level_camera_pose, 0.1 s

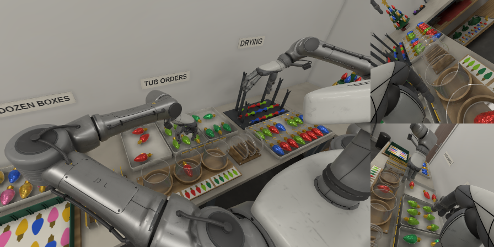R 349 370 724, -17 99 -1, -98 -17 -8, 104, tips 9 -10 133, 25 112 135, 7 113 135, -11 113 131. L 14 521 545, -2 100 0, -92 -2 -38, 27, tips 14 -20 134, 16 -81 135, 7 -47 80, -11 -44 71. Base. Camera 685, 1 62 78, 100 -2 0
R587593431483599499402483492104t500500500i500500500m500500500r500500500 L504630386498600500408498462027t500500500i500500500m500500500r500500500 B500500500

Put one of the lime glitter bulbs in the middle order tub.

L500632404494600499410495458027m500501500r500500499
